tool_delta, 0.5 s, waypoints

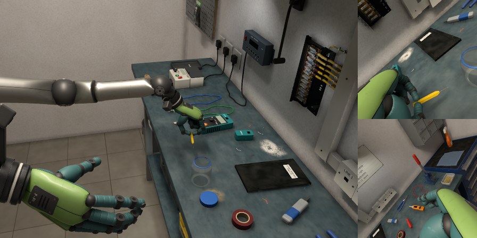R -95 391 391, 59 40 70, 70 17 -69, 96, tips 15 -12 123, 21 106 124, 4 106 125, -13 107 122, -28 104 102. L 70 700 951, 6 100 -7, -100 5 -5, 0, tips 18 -36 106, 19 -54 108, 7 -44 68, -10 -41 60, -21 -40 54. Camera 784, 2 55 83, 100 -3 0

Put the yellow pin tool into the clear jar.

L538487441505462518500t500498499i501503498m500500500r500500500l500500500
